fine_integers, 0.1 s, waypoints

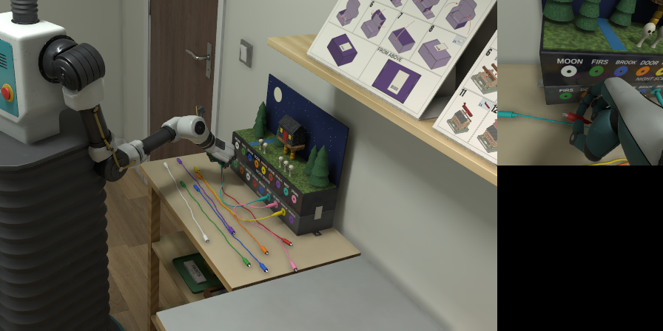R 556 -231 59, 33 27 -90, 61 -79 -1, 1, tips 18 34 107, 20 54 110, 7 45 62, -10 43 56, -22 42 51. Base. Camera -939 -1380 1067, 72 50 -47, 60 -79 8
55646,-23113,5940,-27685,-9425,-6156,126,1770,3354,10701,2001,5417,10958,684,4542,6232,-976,4260,5557,-2216,4195,5051,0,0,0

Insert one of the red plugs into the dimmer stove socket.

53513,-27676,6449,-30171,-2506,-6441,0,1871,4453,10052,2154,3958,9957,685,4561,6234,-985,4273,5550,-2155,4116,5111,21,-11,-2
